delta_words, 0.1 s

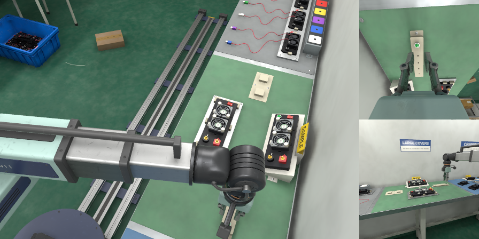R 125 728 268, 0 100 1, -93 0 37, 26. Base. Camera 796, 0 79 61, 100 0 0

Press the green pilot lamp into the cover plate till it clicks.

R left 2 down 15 near 16 tipaway 0 B500500500
